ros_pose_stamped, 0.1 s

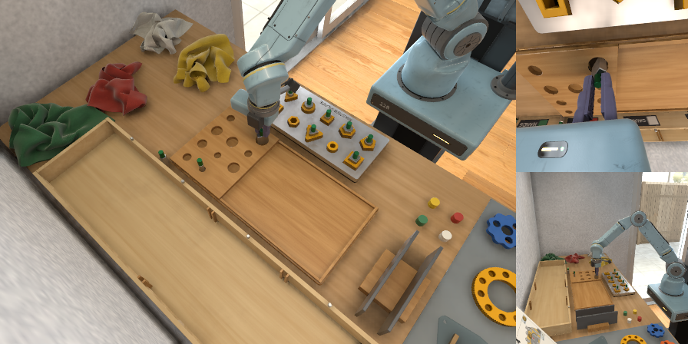R 554 -186 61, 0 0 -100, -16 99 0, 11. Base. Camera 918 157 737, -35 -36 -87, -68 73 -3
pose: {position: {x: 0.5539, y: -0.1865, z: 0.0606}, orientation: {x: -0.080, y: 0.997, z: 0.001, w: 0.002}}
gripper: {position: 0.0106}
base: {forward: 0.0000, left: 0.0000, turn_left: 0.000}

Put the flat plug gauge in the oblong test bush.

pose: {position: {x: 0.5539, y: -0.1865, z: 0.0684}, orientation: {x: -0.080, y: 0.997, z: 0.000, w: 0.002}}
gripper: {position: 0.0000}
base: {forward: 0.0000, left: 0.0002, turn_left: 0.000}
